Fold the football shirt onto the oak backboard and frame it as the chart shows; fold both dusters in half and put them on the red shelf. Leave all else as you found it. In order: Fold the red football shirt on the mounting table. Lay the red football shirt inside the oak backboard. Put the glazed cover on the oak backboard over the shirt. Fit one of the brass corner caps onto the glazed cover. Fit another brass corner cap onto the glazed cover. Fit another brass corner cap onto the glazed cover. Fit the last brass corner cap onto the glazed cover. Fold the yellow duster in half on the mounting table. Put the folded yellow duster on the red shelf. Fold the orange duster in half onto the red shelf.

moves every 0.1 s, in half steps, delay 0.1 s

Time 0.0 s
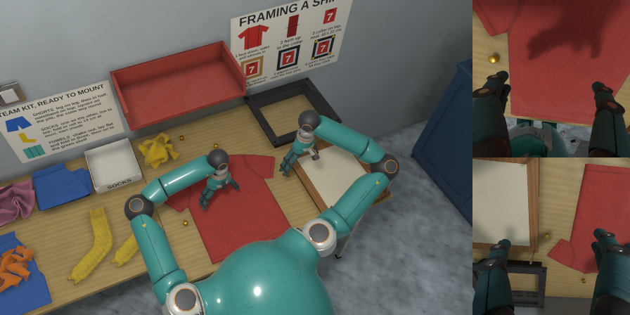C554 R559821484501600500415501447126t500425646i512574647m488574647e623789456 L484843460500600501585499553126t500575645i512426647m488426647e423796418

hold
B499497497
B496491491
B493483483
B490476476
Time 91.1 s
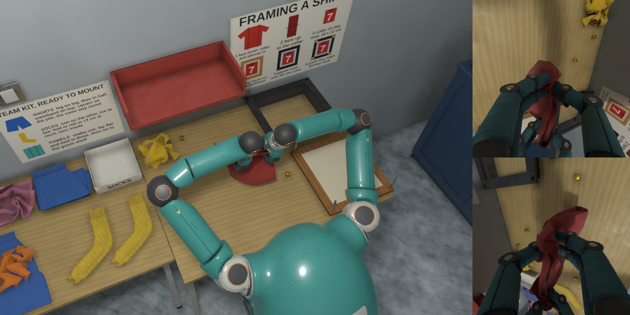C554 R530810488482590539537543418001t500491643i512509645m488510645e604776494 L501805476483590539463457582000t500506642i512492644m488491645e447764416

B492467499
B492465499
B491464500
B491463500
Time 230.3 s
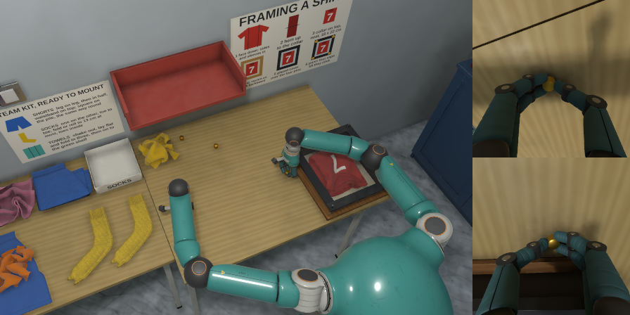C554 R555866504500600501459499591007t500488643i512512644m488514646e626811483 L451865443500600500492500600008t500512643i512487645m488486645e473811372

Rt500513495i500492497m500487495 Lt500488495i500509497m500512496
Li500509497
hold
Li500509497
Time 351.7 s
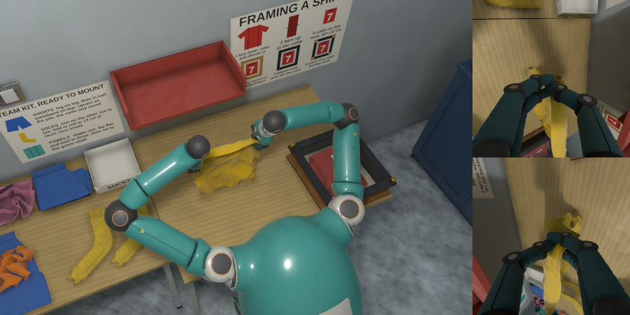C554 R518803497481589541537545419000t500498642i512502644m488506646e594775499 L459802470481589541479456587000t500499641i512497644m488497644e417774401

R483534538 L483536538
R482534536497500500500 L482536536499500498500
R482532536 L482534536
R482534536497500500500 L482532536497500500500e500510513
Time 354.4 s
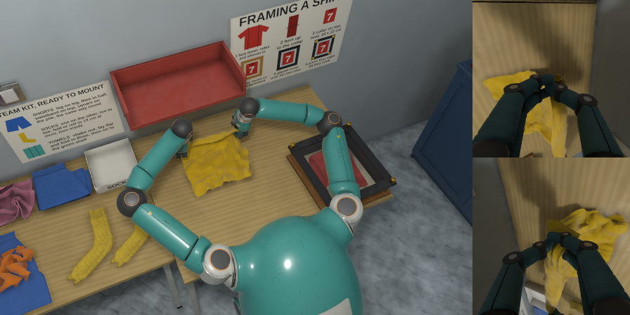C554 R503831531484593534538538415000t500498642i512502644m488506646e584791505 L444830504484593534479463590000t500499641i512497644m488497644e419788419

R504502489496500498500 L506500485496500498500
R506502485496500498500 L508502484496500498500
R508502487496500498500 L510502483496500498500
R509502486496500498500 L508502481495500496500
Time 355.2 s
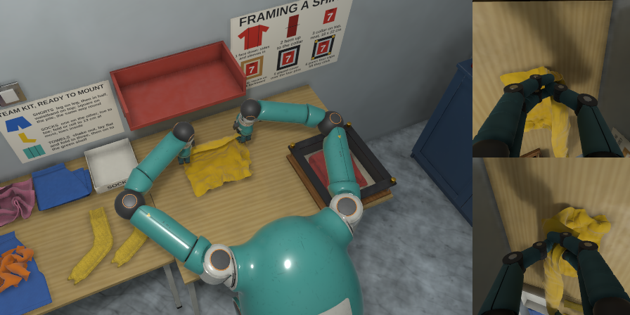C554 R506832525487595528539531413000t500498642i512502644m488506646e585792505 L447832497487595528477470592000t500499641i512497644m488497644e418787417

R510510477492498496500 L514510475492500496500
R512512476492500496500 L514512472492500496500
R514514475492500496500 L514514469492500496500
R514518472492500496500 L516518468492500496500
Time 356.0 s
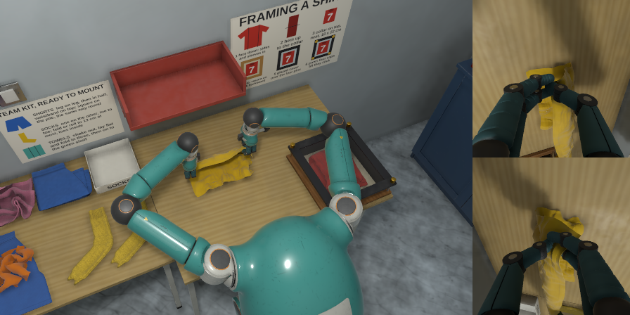C554 R511840513492598517541519411000t500498642i512502644m488506645e588795506 L454839483493598517475481595000t500499641i512497644m488497644e416788413

R510528480492500496500 L514530475490500497500
R508530484492500496500 L512530479490500497500
R506530485492500496500e504510502 L510528483492500496500
R505528486492500496500e501508502 L509528486492500496500
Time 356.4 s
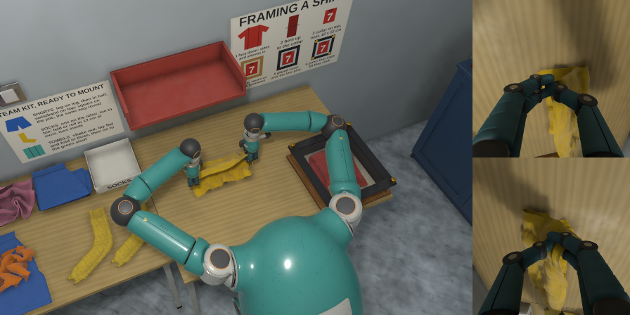C554 R513846509495599511541512410000t500498642i512502644m488506645e589798507 L457845478495599511475488596000t500499641i512497644m488497644e415790413

R506528488492500496500e501510502 L508528487492500496500
R506530491493500498500 L507528490493500498500
R505526494493500498500 L506526491495500496500
R504524495493500498500 L506526491495500496500
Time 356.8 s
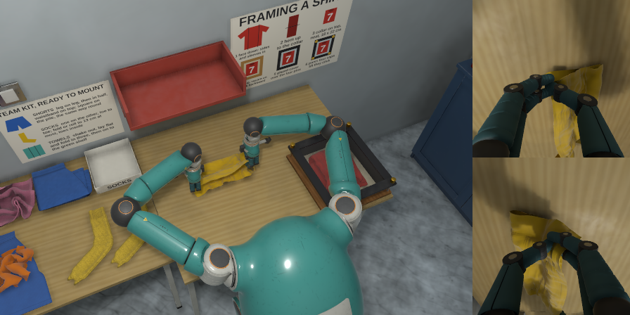C554 R515852507497600506541506409000t500498642i512502644m488506645e589800507 L459852475498600506475494597000t500499641i512497644m488497644e414793414

R501522494496500498500 L504524492496500498500e501500502
R502522496496500498500 L504522495496500498500e502504506
R503520498496500498500 L504518495496500498500e500506503
R502518499496500498500 L502518496496500498500
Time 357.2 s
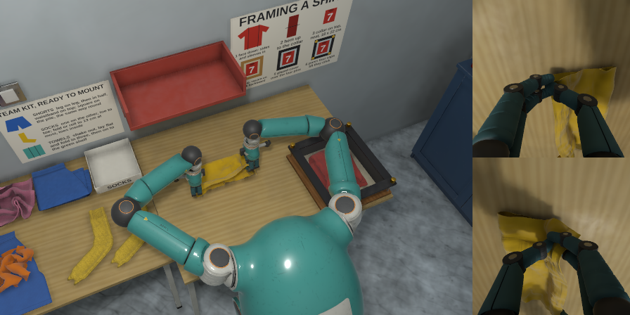C554 R515857505499600502542502409000t500498642i512502644m488506645e589803508 L460856474500600502475498597000t500499641i512497644m488497644e414794414

R500518497 L502518496496500498500
R502510499
R502504499
hold
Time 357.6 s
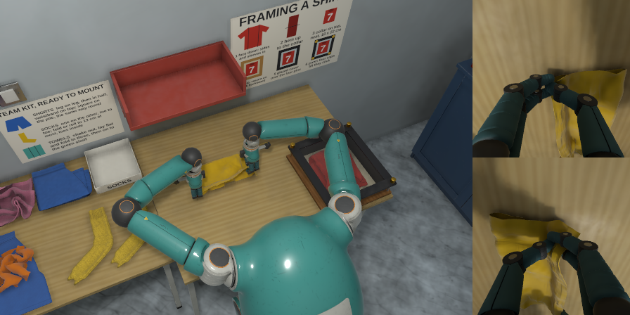C554 R515860505500600501542500409000t500498642i512502644m488506645e589805508 L460859473501600500475500597000t500499641i512497644m488497644e414796415

hold
hold
R500502503 L500506500
R499506506 L500510500
R499512508497500500500 L500516500
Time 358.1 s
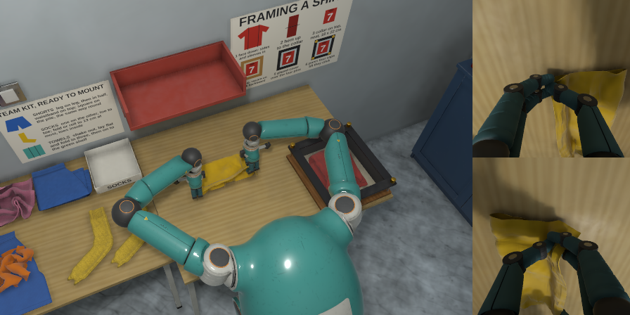C554 R515861505500600501542501409000t500498642i512502644m488506645e589805508 L460860473501600500475500597000t500499641i512497644m488497644e414796415

R498512511 L498518501498502501500
R499510508 L498516501
R499508506 L500512500501500502500
L500506500
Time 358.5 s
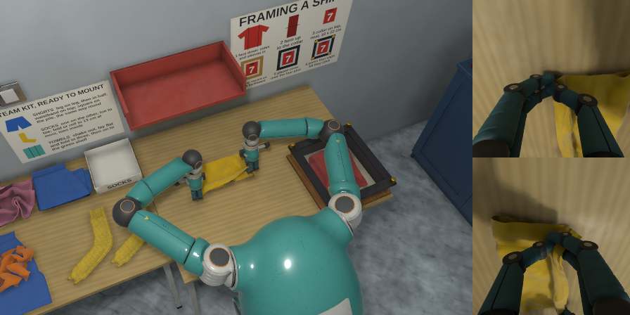C554 R515863507500600499542499409000t500498642i512502644m488506645e589806508 L460864473500600500475500597000t500499641i512497644m488497644e414797416

R501502502
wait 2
Rt500516491
Rt500510495i500494497m500489495 Lt500492496i500509496m500509496
Rt500498501i500503501m500499499 Lt500504501i500499500m500499500
R502500499t500490504i500510503m500506501 Lt500512504i500493502m500492502
R502500496t500484504i500513503m500511501 L500500500499500498500t500516504i500489502m500491501
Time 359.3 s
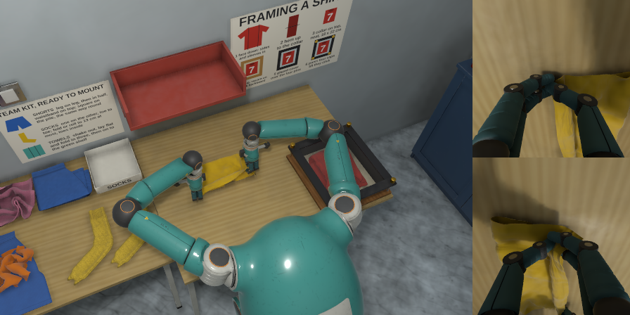C554 R515863507500600499542499409000t500497642i512503644m488506646e589807508 L460864473499600500475500597000t500499641i512497645m488496645e414798415

R502500496t500487503i500508502m500507501 L500498497t500516505i500490502m500493501
R502498493t500488501i500510501m500510501 L500496497t500513503i500490501m500493501
R504496489t500497500i500504500m500503500 L502494496t500505501i500495501m500495501
R510490480t500494500i500508500m500507500 L501486492t500503499i500496500m500494500
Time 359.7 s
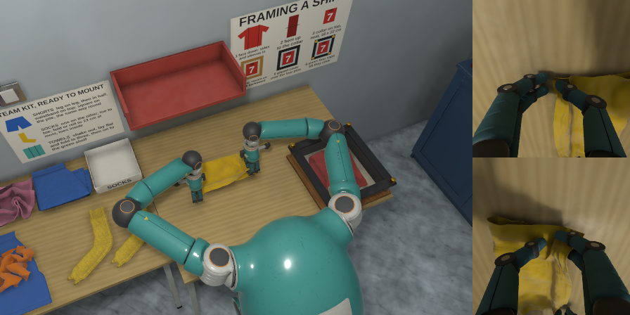C554 R516863506500600500541500409016t500482646i512514647m488516647e589807508 L460864473500600500475500597013t500516646i512486647m488488646e414797415

R514484475502502499500t500498500i500504500m500503500 L500476490500502500500t500502499i500497500m500495500
R512480479502514499500t500496500i500505500m500505500 L500474493500510500500m500496500
R506480488500524500500 L499476496500520500500t500502500i500498500m500497500
R502482496500530500500 L499480498500528500500
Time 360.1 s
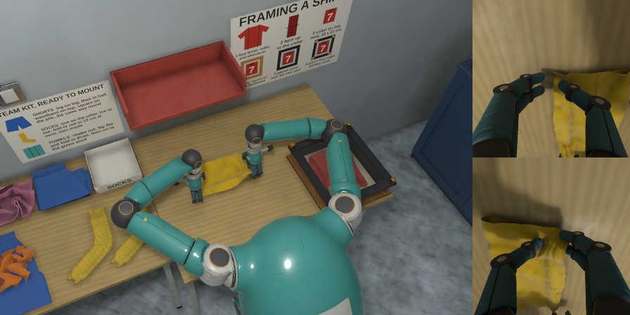C554 R518860502500600500537500407026t500478646i512521647m488521647e591805508 L460859471500600500478500598022t500520645i512481647m488482647e414796414

R502482499500534500500 L498480501500530500500t500501500i500498500
R502482499500536500500 L500482503500530500500t500501500m500499500
R502484499500534500500e502486499 L500484503500530500500t500501500m500499500
R502486499500532500500e500484497 L500486503500528500500e503490500
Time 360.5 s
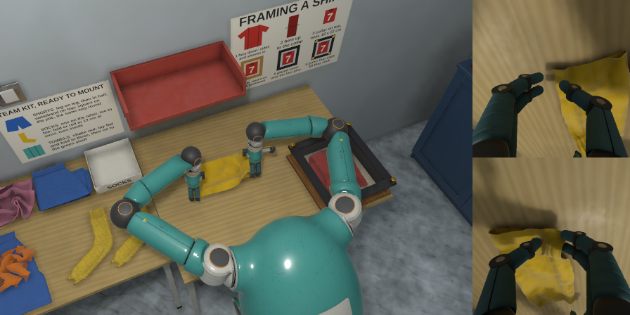C554 R518856501500600500513500401030t500476646i512523647m488523647e592803508 L460855471500600500500500600025t500521645i512480647m488480647e414795413

R502486499499530498500 L497488502500526500500t500501500i500499500m500499500
R499486498500526500500 L498488504500522500500
R499492498500522500500 L498494504499520498500
R500490500500520500500 L496494505500518500500
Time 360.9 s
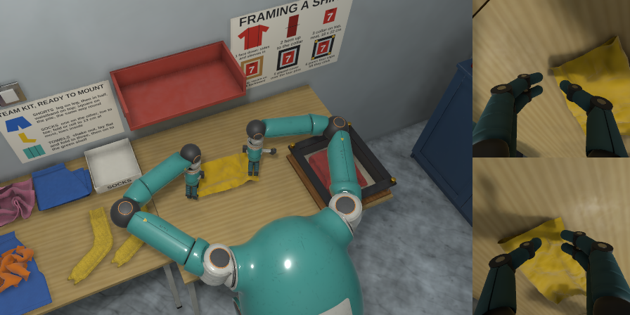C554 R519853501500600500491500400030t500476646i512523647m488523647e592800507 L460852472500600500520500598027t500522645i512479647m488479647e414793413

R501492502500518500500 L496496505500516500500t500501500m500499500
R500492500500516500500 L498496504500514500500
R500494500500514500500 L498496504500512500500
R500496500500508500500 L500498503500508500500
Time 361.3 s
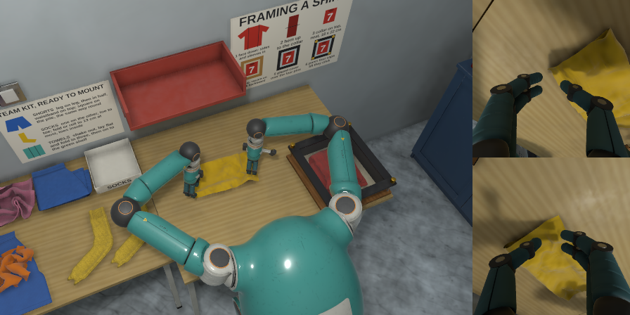C554 R519851501500600500477500403030t500476646i512523647m488523647e592799507 L459851473500600500532500595028t500523645i512478647m488478647e414793414

hold
hold
hold
R502500499500506500500 L498502501500504500500
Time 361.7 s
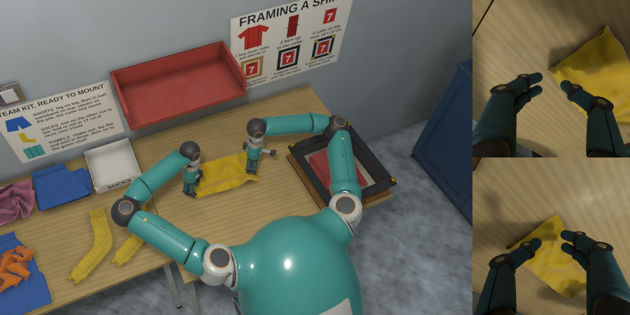C554 R519851501500600500473500404030t500476646i512523647m488523647e592799507 L459851473500600500535500594028t500523645i512478647m488478647e414793414

R503502498500512500500 L498502501500510500500i500499500
R503502498500516500500 L500502503500514500500
R504502499500518500500i500501500 L500502503500516500500
R504504499500522500500 L498504504500518500500
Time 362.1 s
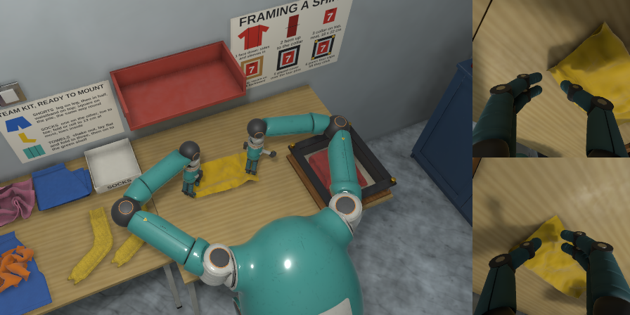C554 R519851501500600500464500407030t500476646i512523647m488523647e592799507 L459851474500600500543500590029t500523645i512478647m488478647e414794414

R505506496499524498500 L498506504500522500500t500501500m500499500
R505508496499526498500 L499508506500524500500
R506510498500530500500e507498500 L499510506500526500500i500499500
R506512498500534500500e510498500 L500512503500528500500
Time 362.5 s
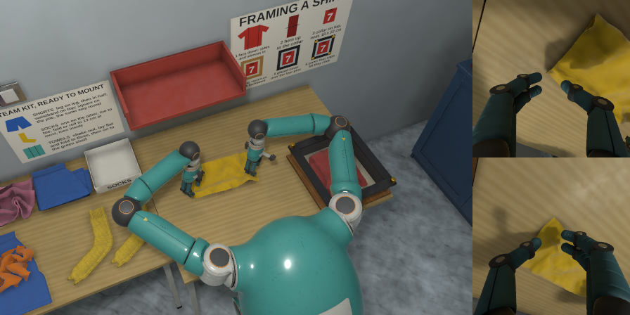C554 R520852500501600500447500415030t500476646i512523647m488523647e593799507 L458853475500600500557500582030t500524645i512478647m488477647e415795415

R506514498500534500500t500499500e507498500 L500514503500530500500
R505518496500534500500 L498516504500530500500
R503518498500534500500 L498516504500530500500t500501500m500499500
R504518499500532500500 L498514504500530500500
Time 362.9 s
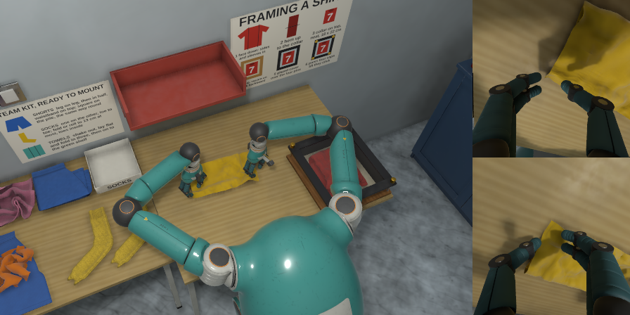C554 R521856499500600500427500432031t500475646i512523647m488523647e595799507 L458856475500600500574501567030t500524645i512477647m488477647e415797416

R504518499500530500500 L498516504500528500500
R503520500500526500500 L500516503502522499500
R502520499500520500500 L500514503502518499500
R502520499500516500500 L498514501500516500500
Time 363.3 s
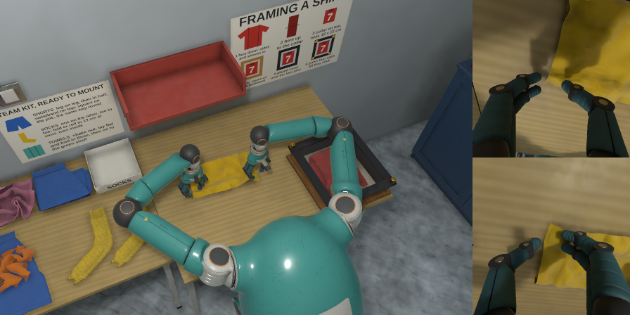C554 R522860499500600500414500449031t500475646i512523647m488523647e595801507 L458859476500600500586500551032t500525645i512477647m488476647e414799416

R502520499500512500500 L500514500500512500500
R500518500498510501500 L500514500500510500500
R500516500498510501500 L501510502500510500500
R501510502500506500500 L501506502
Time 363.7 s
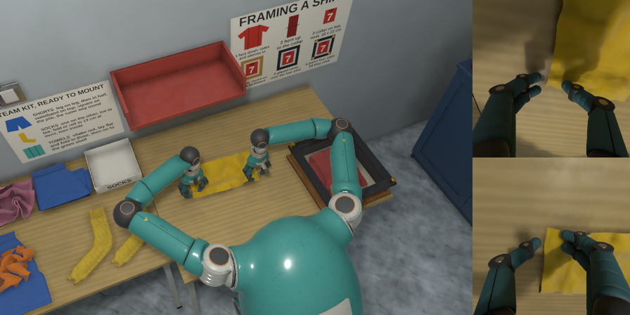C554 R522864499499600499410499457031t500475646i512523647m488523647e596803508 L458862476500600500590500543032t500525645i512477647m488476647e414801416

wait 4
R500500500
hold
R500502500
hold
hold
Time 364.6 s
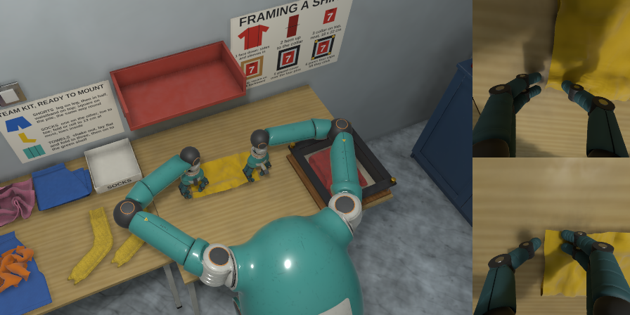C554 R523865499500600500409500459031t500475646i512523647m488523647e596804508 L458863477500600500591500542032t500525645i512477647m488476647e414801417

hold
R498500501
R496502505
R496502508
R496502511
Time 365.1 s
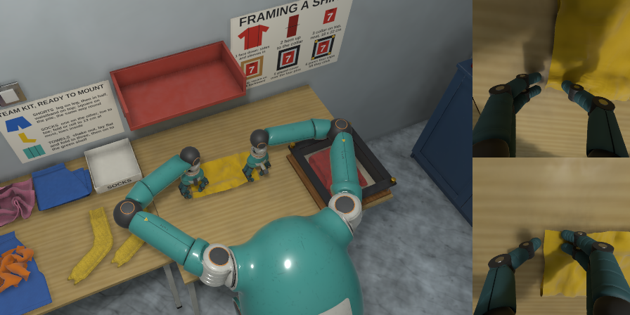C554 R522865500500600500409500459031t500475646i512523647m488523647e596804508 L458863477500600500591500542032t500525645i512477647m488476647e414801417

R496502511
R494502509
R494502509
R496502511
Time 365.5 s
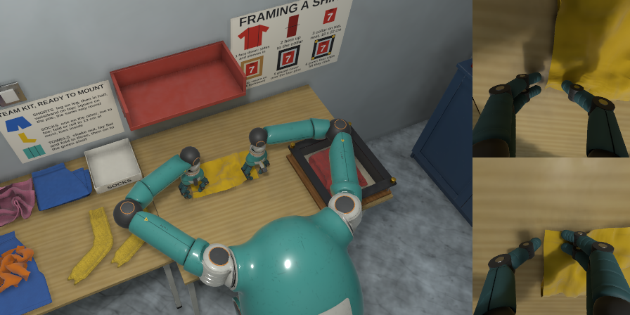C554 R521866502500600500409500459031t500475646i512523647m488523647e595805508 L458863477500600500591500542032t500525645i512477647m488476647e414801417

R497502510
R497502510m500501500
R494502509
R494502509
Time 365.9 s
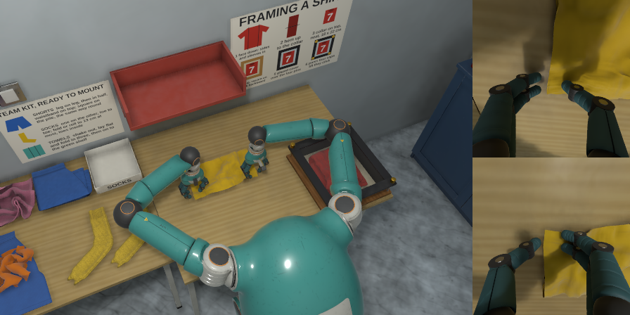C554 R520866504500600500409500459031t500475646i512523647m488523647e594805508 L458862477500600500591500542032t500525645i512477647m488476647e414801417

R496502511
R496502511
R496502508
hold
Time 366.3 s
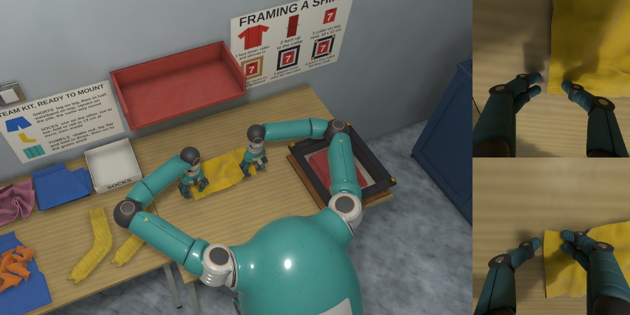C554 R519866506500600500409500459031t500475646i512523647m488523646e593805508 L458863477500600500591500542032t500525645i512477647m488476647e414801417

Rm500502500
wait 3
R500504500
hold
R500504500i500501500m500502501
hold
hold
R499506498t500503499i500499499m500500501
R496506498t500506498i500496499m500498500
R493504498t500510497i500493498m500494499
